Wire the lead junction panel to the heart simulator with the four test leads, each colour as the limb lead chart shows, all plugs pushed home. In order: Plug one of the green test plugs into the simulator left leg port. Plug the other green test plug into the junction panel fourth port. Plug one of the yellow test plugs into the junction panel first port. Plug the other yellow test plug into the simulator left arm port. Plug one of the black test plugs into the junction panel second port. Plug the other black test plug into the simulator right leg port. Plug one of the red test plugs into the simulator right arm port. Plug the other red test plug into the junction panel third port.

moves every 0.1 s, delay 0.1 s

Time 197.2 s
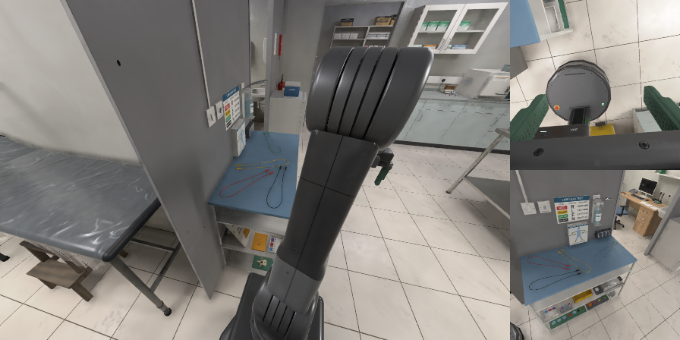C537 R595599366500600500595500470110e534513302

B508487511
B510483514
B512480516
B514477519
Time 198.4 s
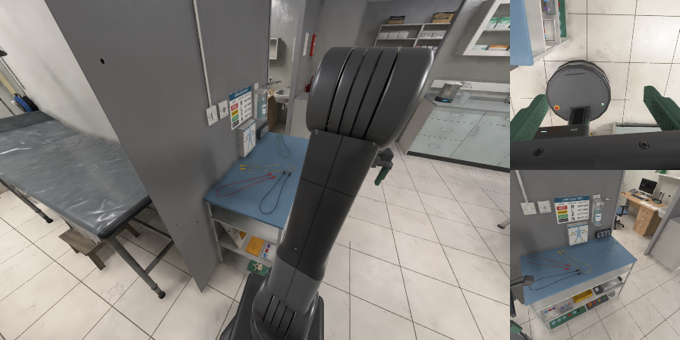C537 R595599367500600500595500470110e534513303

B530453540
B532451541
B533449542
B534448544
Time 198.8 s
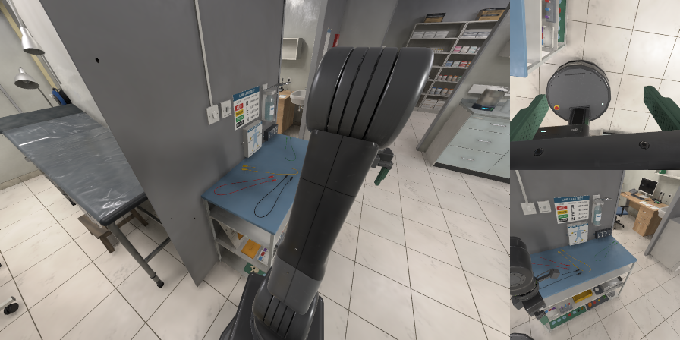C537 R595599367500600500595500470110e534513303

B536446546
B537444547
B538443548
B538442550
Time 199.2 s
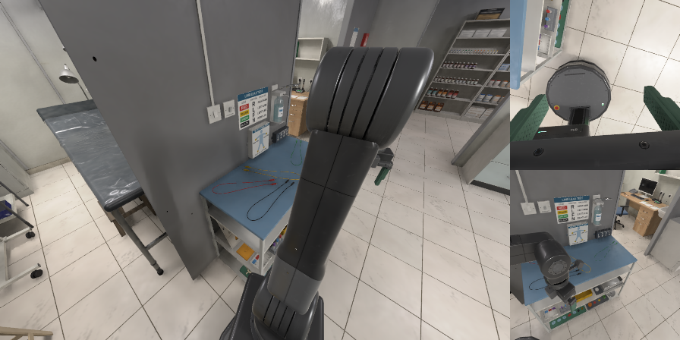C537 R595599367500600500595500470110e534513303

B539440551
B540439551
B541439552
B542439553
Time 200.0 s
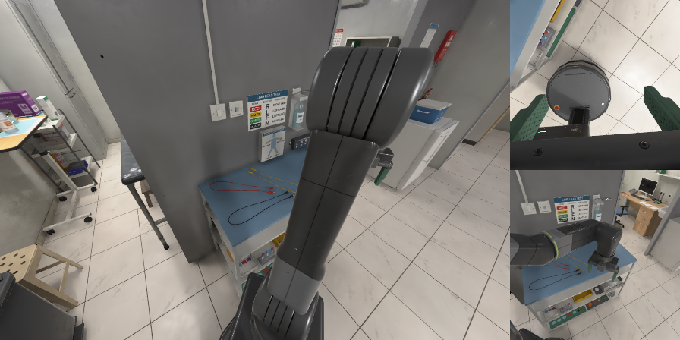C537 R595599367500600500595500470110e534513303

B542438553
B541438553
B541438552
B541439551
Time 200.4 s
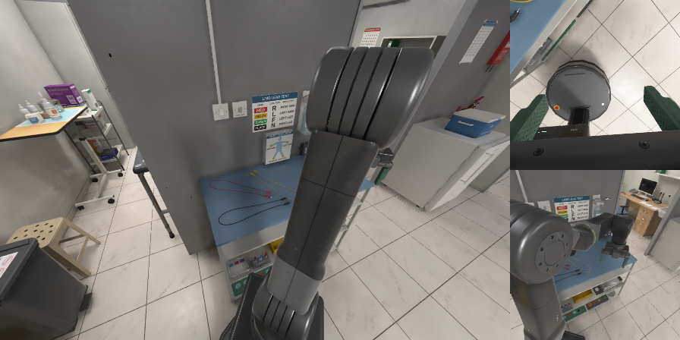C537 R595599367500600500595500470110e534513303

B540440551
B539441550
B538442549
B537444548
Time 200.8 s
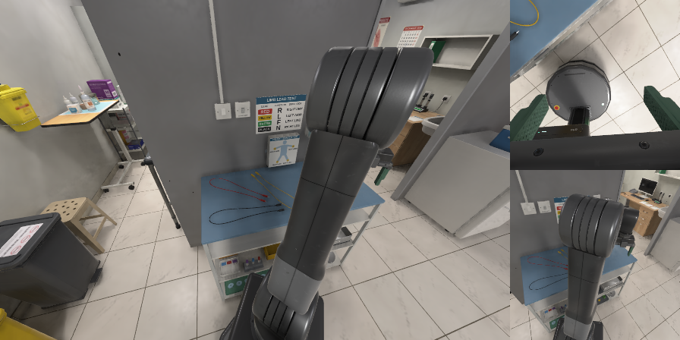C537 R595599367500600500595500470110e534513303

B536445547
B535447545
B534449543
B532450542
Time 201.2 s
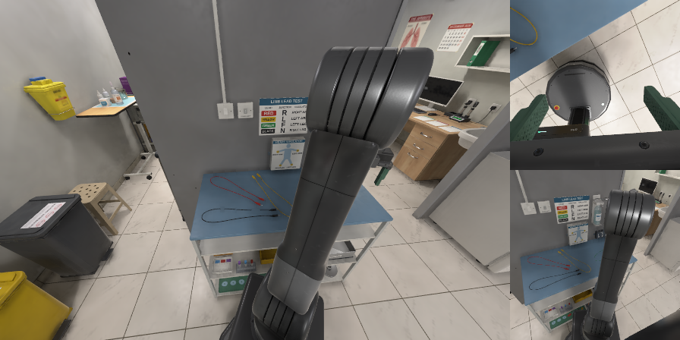C537 R595599367500600500595500470110e534513303

B531452540
B530455538
B528457536
B526459535
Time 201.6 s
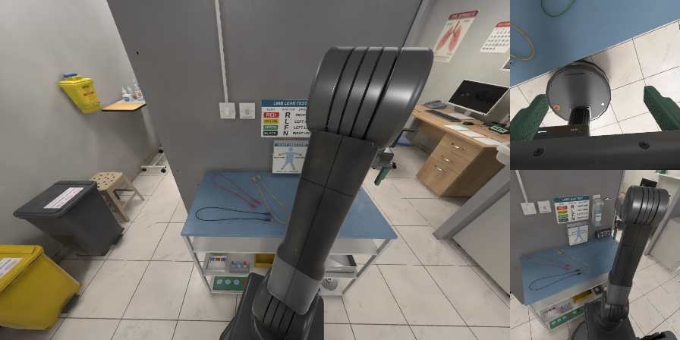C537 R595599366500600500595500470110e534513302

B524462532
B523464530
B521467528
B519470525
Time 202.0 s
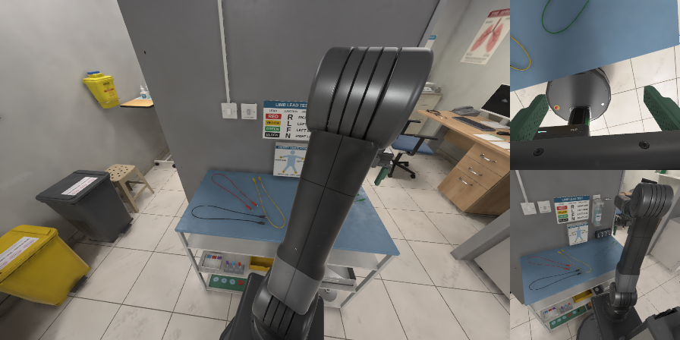C537 R595599367500600500595500470110e533513302

B517473522
B515476520
B513479518
B511482515
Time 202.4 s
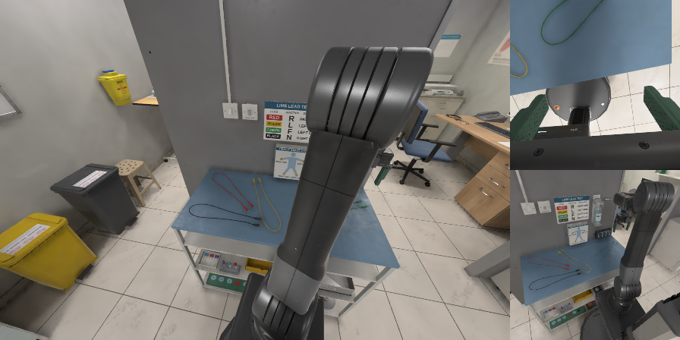C537 R595599367500600500595500470110e534513302

B509485512
B507488510
B505492507
B503495504
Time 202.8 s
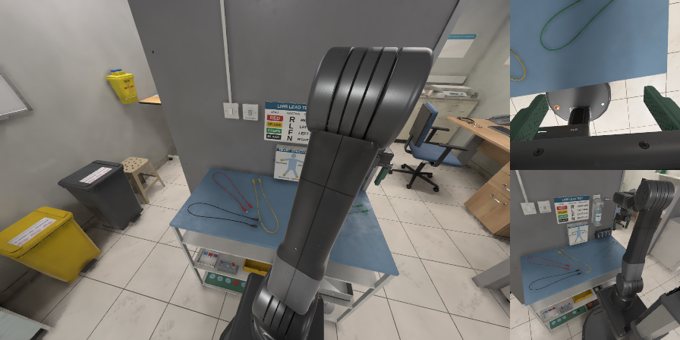C537 R595599367500600500595500470110e533513302

hold
hold
hold
hold
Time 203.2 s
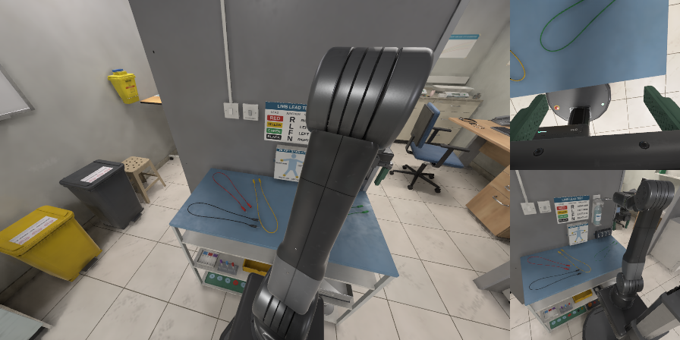C537 R595599367500600500595500470110e534513302

hold
R503504502501502500460
R507510505502504499460
R513519511503507499460
R518527515504511498460
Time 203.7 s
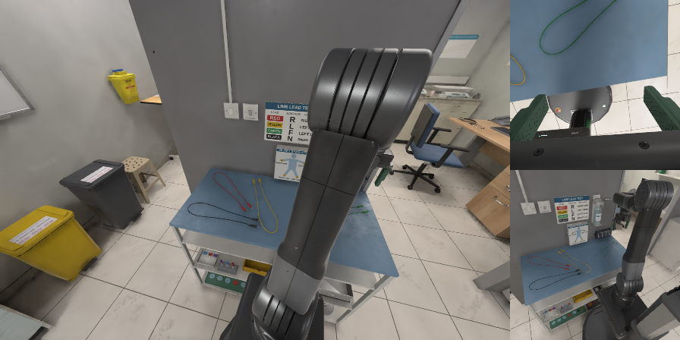C537 R597603368501600502594500466096e536514306

R525535520505514497460
R528539522506516496460
R529541523507517496500
R529541523507517495500
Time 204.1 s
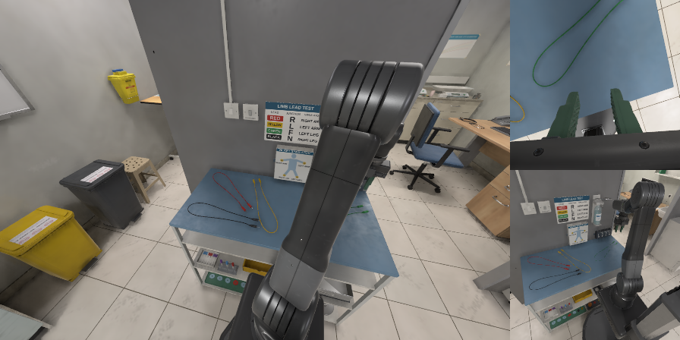C537 R608618377506599509584500446026e546520317

R529541524506517495500
R529541524506517495500
R529541523506516494500
R529540523505516493500
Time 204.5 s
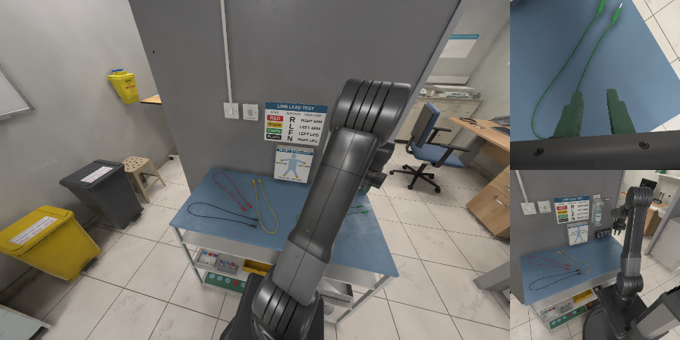C537 R621637388515598515568500426026e556529330

R529540524505517493500
R529541524505517493500
R529540523504517493500
R528539523503516493500
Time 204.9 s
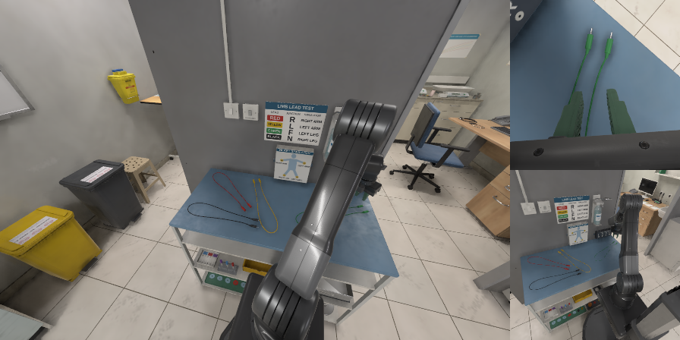C537 R634655398528595515547500412026e565543344

R525535521503514493500
R520530518503512494500
R514521512502509495500
R509512507501505497500
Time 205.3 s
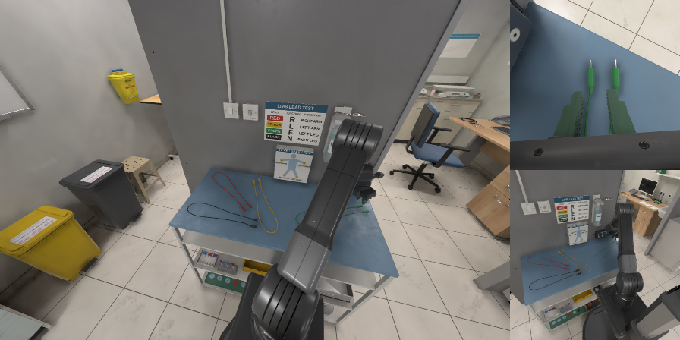C537 R645670407539592511528500404026e571557354

R504504503501502498500
hold
hold
R499498500500500500500
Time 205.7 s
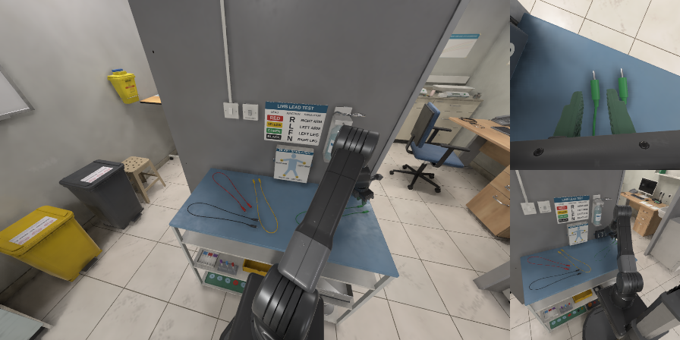C537 R647673408541591511525500403026e572558355

hold
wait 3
R498499499
R498498499
hold
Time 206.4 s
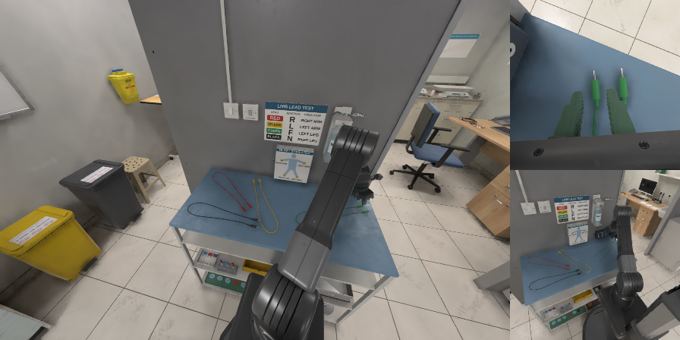C537 R646672408541591511525500403026e572558355

hold
hold
R501504499
R502510500
R504517501
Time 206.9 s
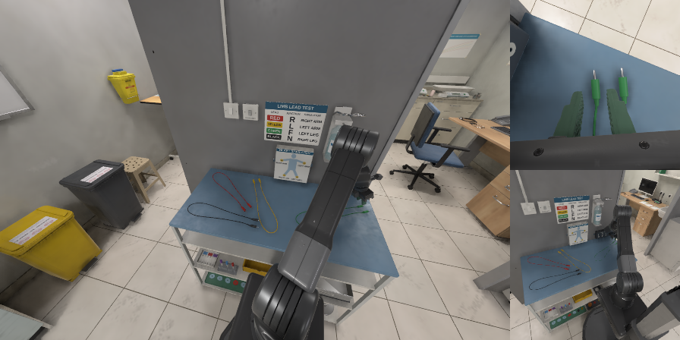C537 R647674408541591511525500403026e573560356

R505521501
R503519500
R500512499
R499505499
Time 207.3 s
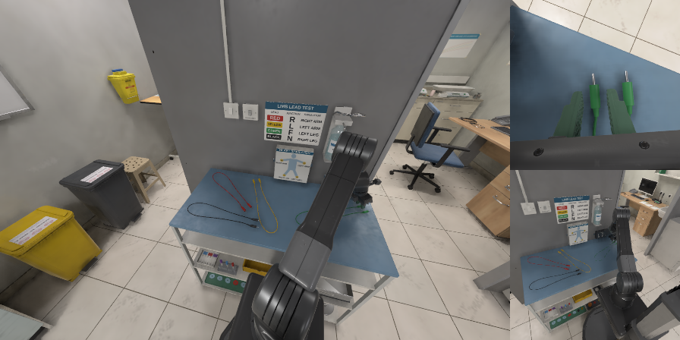C537 R649682409541591511525500403026e575565358

hold
hold
R499499500500500500473
hold
hold
